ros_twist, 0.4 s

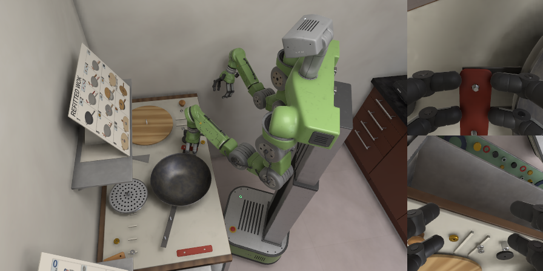R 416 -406 127, 23 32 -92, -82 58 0, 66, tips 18 -41 142, 18 41 143, -18 41 142, -18 -41 143. L 455 28 89, -1 10 -99, -11 99 10, 24, tips 18 20 130, 18 -20 129, -18 -20 129, -18 20 129. Base. Camera 170 883 1327, 16 -61 -78, -96 -29 2

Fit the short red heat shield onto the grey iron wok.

right_twist: {linear: {x: 0.000, y: 0.000, z: 0.000}, angular: {x: 0.00, y: 0.00, z: 0.00}}
right_gripper: {position: 0.066}
right_thumb: {thumb_x: 0.000, thumb_y: 0.000, thumb_z: 0.000}
right_index: {index_x: 0.000, index_y: 0.000, index_z: 0.000}
right_middle: {middle_x: 0.000, middle_y: 0.000, middle_z: 0.000}
right_ring: {ring_x: 0.000, ring_y: 0.000, ring_z: 0.000}
left_twist: {linear: {x: 0.000, y: 0.000, z: -0.001}, angular: {x: 0.05, y: 0.01, z: 0.00}}
left_gripper: {position: 0.009}
left_thumb: {thumb_x: 0.000, thumb_y: 0.000, thumb_z: 0.000}
left_index: {index_x: 0.000, index_y: 0.000, index_z: 0.000}
left_middle: {middle_x: 0.000, middle_y: 0.000, middle_z: 0.000}
left_ring: {ring_x: 0.000, ring_y: 0.000, ring_z: 0.000}
cmd_vel: {linear: {x: 0.000, y: 0.000}, angular: {z: 0.000}}
